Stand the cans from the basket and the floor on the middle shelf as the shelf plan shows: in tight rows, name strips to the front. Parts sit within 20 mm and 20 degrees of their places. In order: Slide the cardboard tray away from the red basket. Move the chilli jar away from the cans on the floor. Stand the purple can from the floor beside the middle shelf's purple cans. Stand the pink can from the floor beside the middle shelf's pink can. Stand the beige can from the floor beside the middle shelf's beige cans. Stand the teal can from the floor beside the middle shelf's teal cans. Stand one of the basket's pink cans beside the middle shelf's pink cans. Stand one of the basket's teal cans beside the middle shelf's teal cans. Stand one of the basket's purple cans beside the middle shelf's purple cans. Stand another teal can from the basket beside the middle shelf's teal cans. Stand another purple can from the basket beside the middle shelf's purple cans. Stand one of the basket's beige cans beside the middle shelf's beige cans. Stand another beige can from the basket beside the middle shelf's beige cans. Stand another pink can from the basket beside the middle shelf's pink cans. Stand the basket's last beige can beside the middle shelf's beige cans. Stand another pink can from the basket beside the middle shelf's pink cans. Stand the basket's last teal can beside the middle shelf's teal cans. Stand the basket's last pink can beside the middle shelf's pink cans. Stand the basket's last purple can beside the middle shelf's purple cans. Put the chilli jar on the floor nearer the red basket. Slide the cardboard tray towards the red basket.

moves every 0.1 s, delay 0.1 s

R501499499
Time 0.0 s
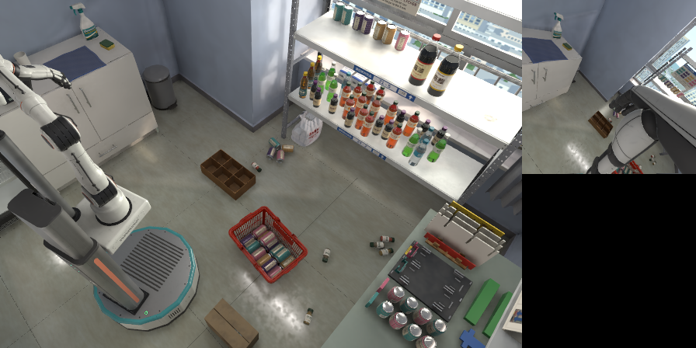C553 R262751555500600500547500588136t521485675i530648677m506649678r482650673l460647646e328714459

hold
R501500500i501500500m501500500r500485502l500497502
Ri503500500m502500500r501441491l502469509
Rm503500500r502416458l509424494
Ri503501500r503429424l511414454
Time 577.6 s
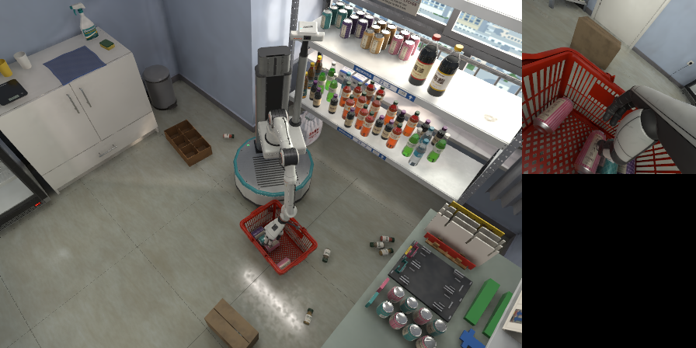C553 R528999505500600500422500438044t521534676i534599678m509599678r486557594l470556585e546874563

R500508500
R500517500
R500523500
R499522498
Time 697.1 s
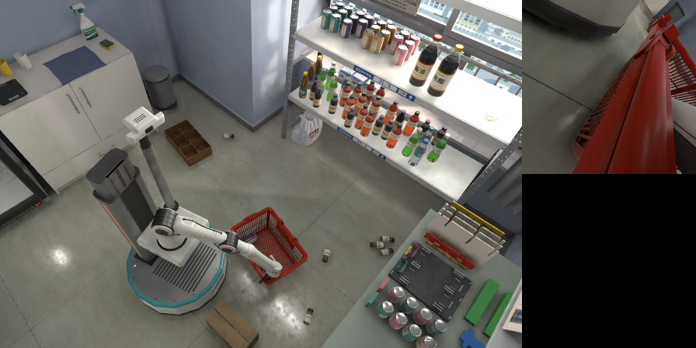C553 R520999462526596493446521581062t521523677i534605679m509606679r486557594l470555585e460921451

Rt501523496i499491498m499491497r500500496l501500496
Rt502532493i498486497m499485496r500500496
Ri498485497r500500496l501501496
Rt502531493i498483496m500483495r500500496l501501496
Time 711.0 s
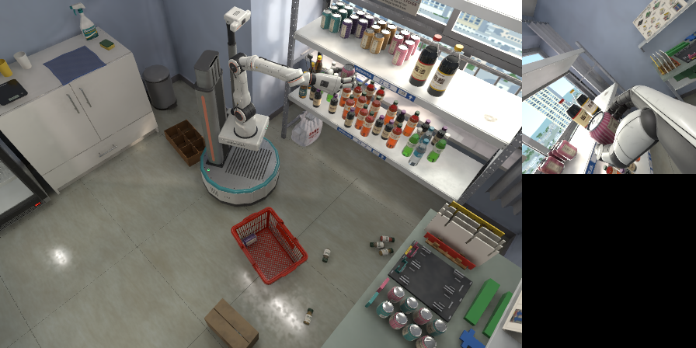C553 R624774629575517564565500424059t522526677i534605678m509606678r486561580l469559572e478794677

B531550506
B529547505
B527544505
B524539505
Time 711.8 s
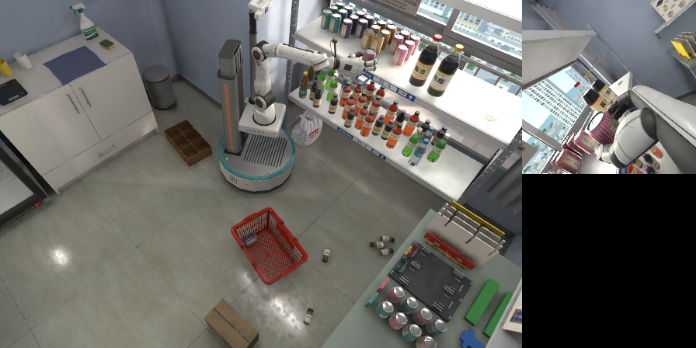C553 R655774661573517566567500426059t522526677i534605678m509606678r486561580l469559572e507794705

B509514501
B506509501
hold
hold
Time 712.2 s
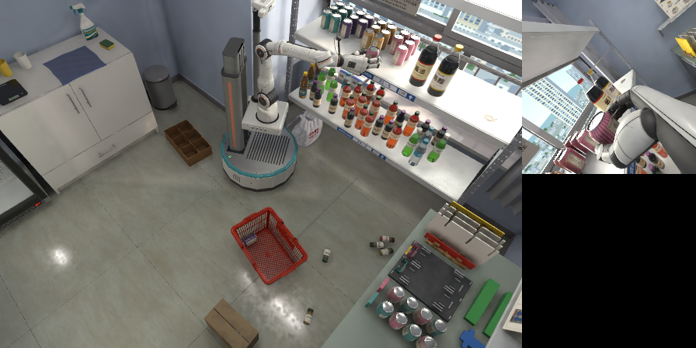C553 R659774665573517567568500426059t522526677i534605678m509606678r486561580l469559572e511794708

hold
hold
Rm499482494
hold
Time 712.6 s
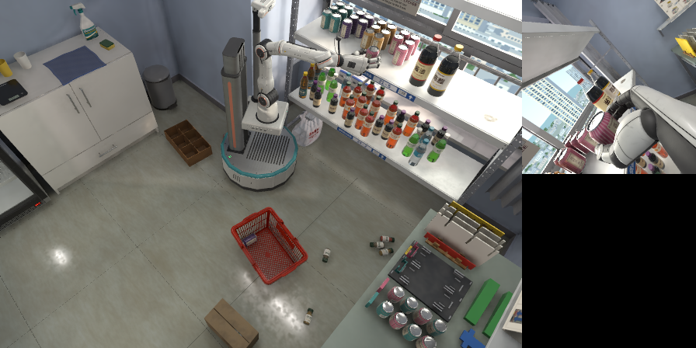C553 R658774664573517567568500426059t522526677i534605678m509606678r486561580l469559572e511794708

hold
R498499500
hold
R498498501
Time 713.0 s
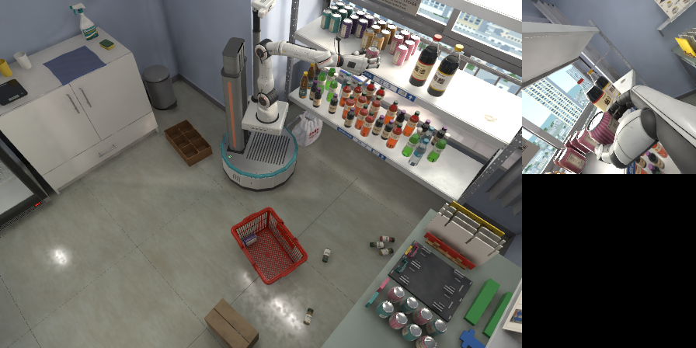C553 R658774664573517567568500426059t522526677i534605678m508606678r486561580l469559572e511794708

hold
R498499500
hold
R498499500
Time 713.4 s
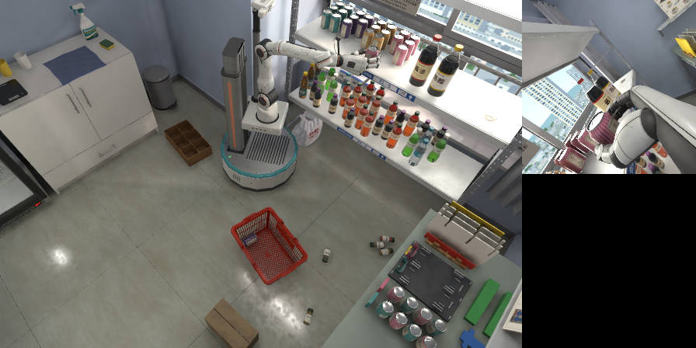C553 R658774665573517567568500426059t522526677i534605678m508606678r486561580l469559572e511794708

hold
hold
R498499500
hold
hold
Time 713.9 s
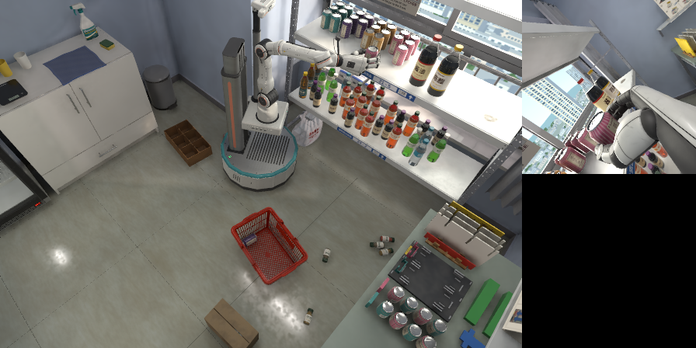C553 R657774665573517567568500426059t522526677i534605678m508606678r486561580l469559572e510795709

R499498500
hold
R498499500
hold
hold
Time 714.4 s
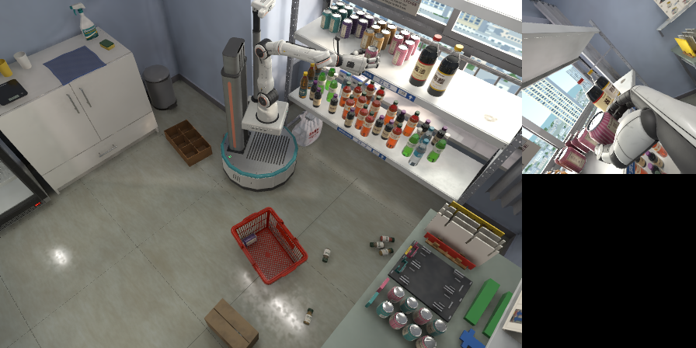C553 R657774665573517567568500426059t522526677i534605678m508606678r486561580l469559572e510795709

R499498501
hold
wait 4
R501499502
R511500513
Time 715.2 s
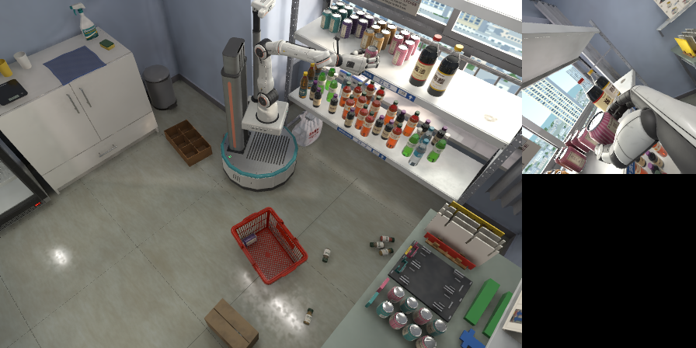C553 R657774665573517567568500426059t522526677i534605678m508606678r486561580l469559572e510795709

R523502524
R529505530
R530508531
R529510531
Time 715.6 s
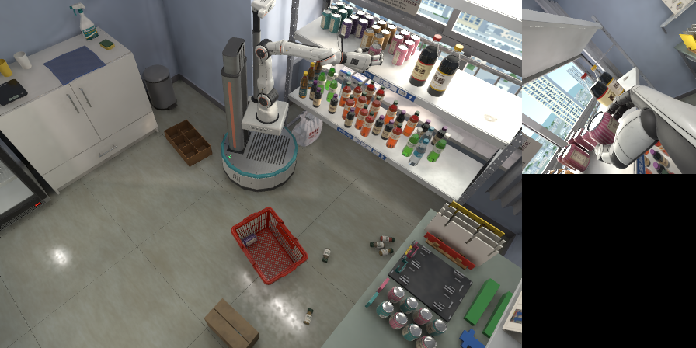C553 R667776675572518567568500427059t522525677i534605678m508606678r486561580l469559572e512794706

R527512529
R520511522t502531493m500483494
R514508515
R506503507
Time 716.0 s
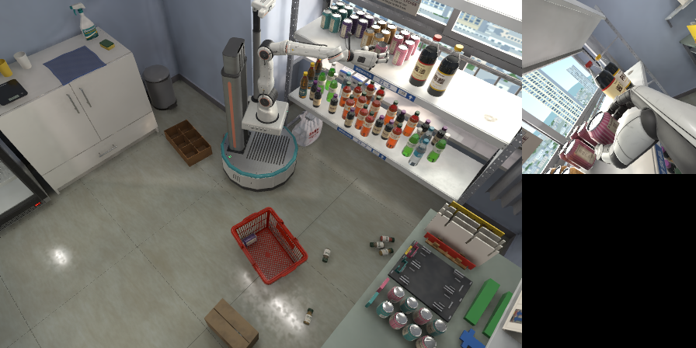C553 R678781686572517567568500426059t522525677i534605678m509605678r486561580l469559572e515794704

hold
hold
hold
R504502505
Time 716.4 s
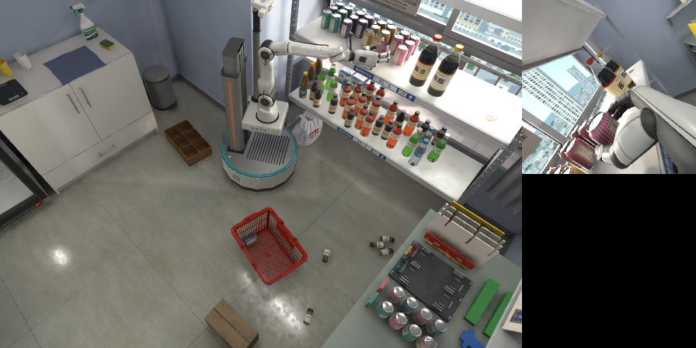C553 R679781687573517567568500426059t521525676i534604678m509605677r486561580l469559572e515794704

R510506512500501500500
R514509517499502500500
R515510518499502499500
R513509516500502499500
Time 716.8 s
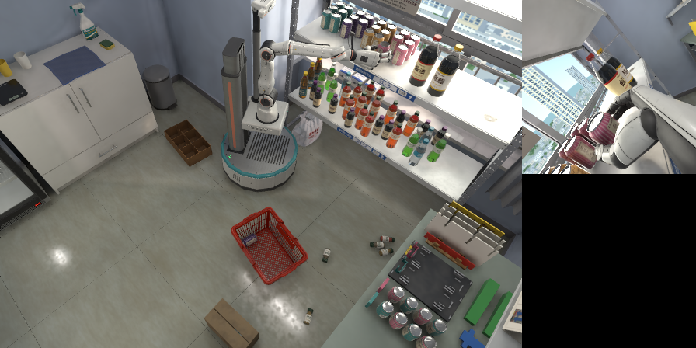C553 R684785693574518565566499425059t521525676i534604678m509605677r486561580l469559572e517794703

R511509514500502499500
R508507511
R506506507
R503506504
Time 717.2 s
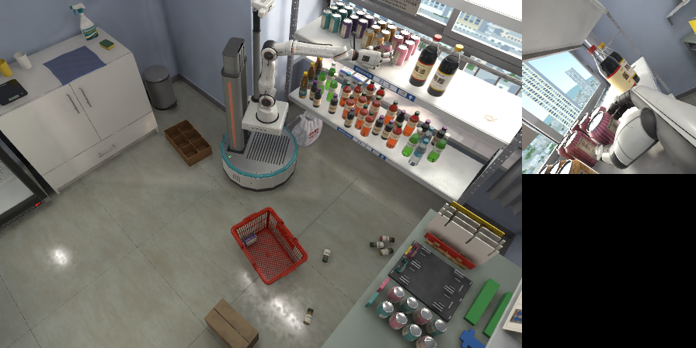C553 R690789698575517564565498424059t521525676i534604678m509605677r486561580l469559572e519794703

R501506502
R500506501
R500505501
Rt504533493i498485497
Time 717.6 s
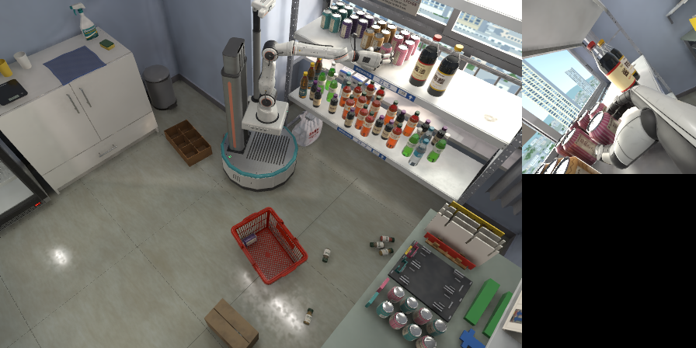C553 R691792699575517564565498424059t521525676i534604678m509605677r486561580l469559572e519794703

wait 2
Rt501517498i499492499m500492498
Rt499500500i501500500m500499500
Rt500499500i500501500m500501500
Rt500499500i500502500m500502500
Rt500499500i500502500m500502500
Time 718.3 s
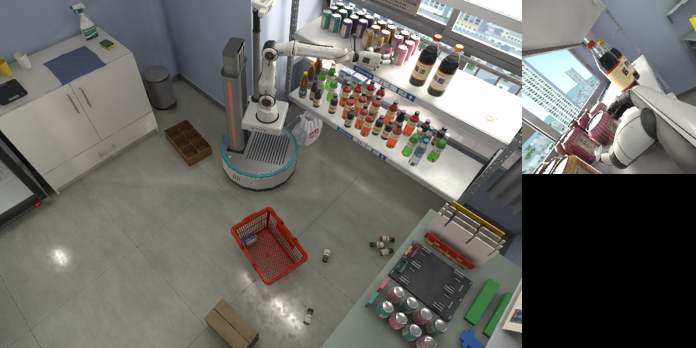C553 R691792700575517564565498424063t522523677i534606678m509607678r486561580l469559572e519794703

R499498500t500498500i500503500m500502500
Rt499494500i500507500m500506500r500497504l501498505
R498497498t499495500r500496505l500498504
R493498494t499498500r500499507l501497508
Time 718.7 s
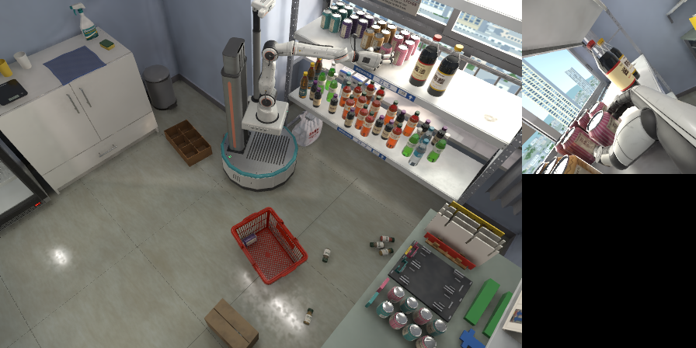C553 R691792699575517564565498424074t522518677i534613678m509613678r486558583l469557575e519794703

R487499489499501500500r500499505l501499505
R485499487499501501500
R486499489499500503500t500504500i500497500m500498500r500499507l501500505
R490501493497500504500t500510500i500491500m500492500
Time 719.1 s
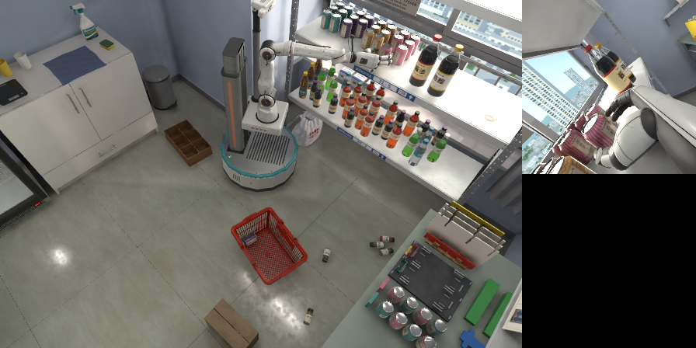C553 R685792695575519563564499423073t521519677i534613678m509613678r486557589l470556581e515794704

R494501496496501505500t500512500i500488500m500488500
R496501498496501506500t500511500i500489500m500488501
R496501497496501506500t500503500m500495500
R496501497496501505500t500503500m500497500
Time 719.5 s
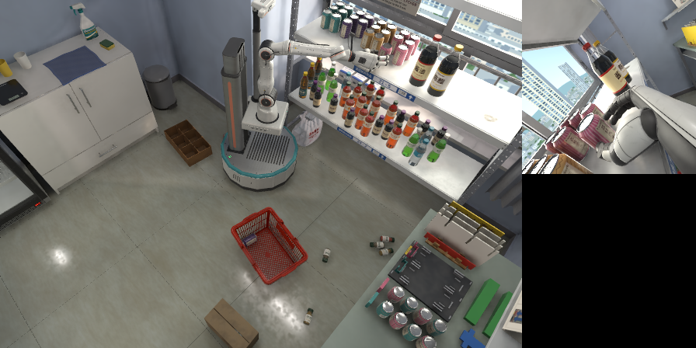C553 R683793693574529560563500422048t521531677i534600678m509600678r486557594l470556584e514794704

R496501498497501505500t500501499i500498499m500498499
R498500499t501508498i499495499m500495499r500500498l500500498
R499499499499500501500t500501500i500499500m500499500r499500500l500499500
Rt500505500i500498500m500498500r500500498l500500499
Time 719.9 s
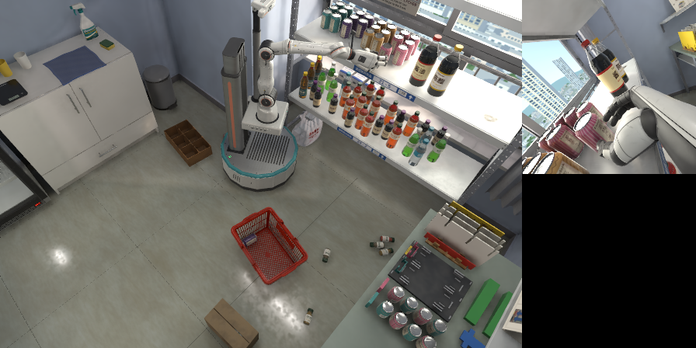C553 R682794693573534559562500422040t522536676i533596678m509597677r486557593l470556583e514794704

R499500500t499498501i500503501m500502501r500500501l500500501
R502500503i500502500
R505499505
R507499507t500499500
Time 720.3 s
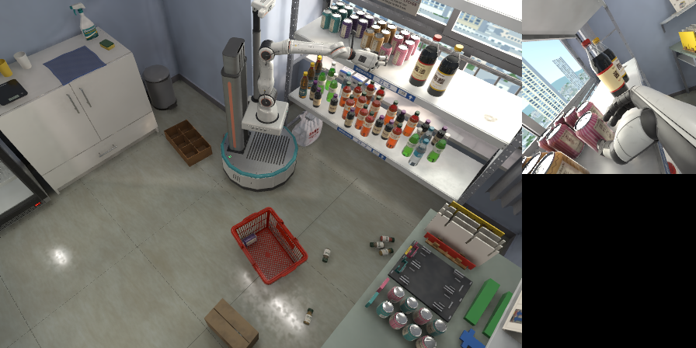C553 R684794694573534559562500422043t521534677i534599678m509599678r486557593l469556584e515794704

R507499508
R509499510
R511499512
R512500513
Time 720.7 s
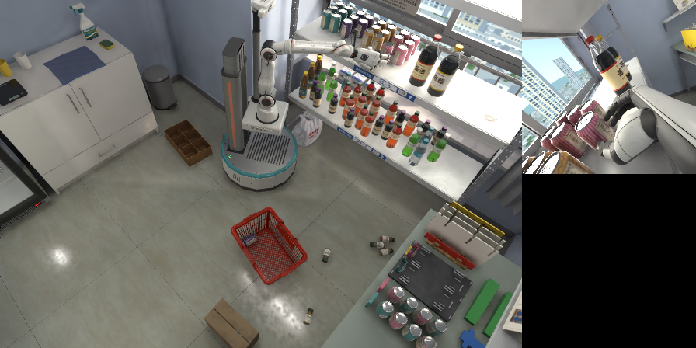C553 R688794698573534559563500422044t521534677i534599678m509599678r486557594l469556584e519794703

R511500511
R509499509
R507499507
R505499506
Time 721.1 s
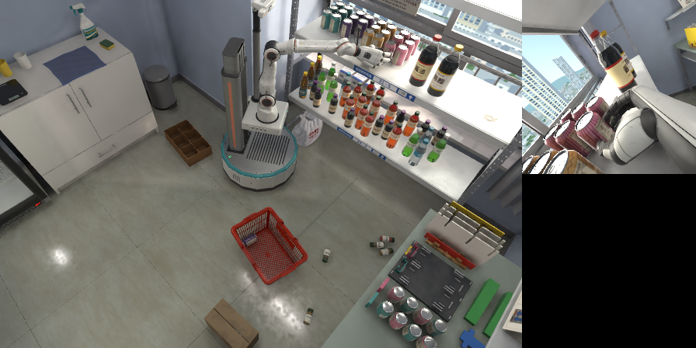C553 R692794702573534559563500422044t521534677i534599678m509599678r486557594l469556584e522794702

R504500505
R504499504
R503499503
R501499502
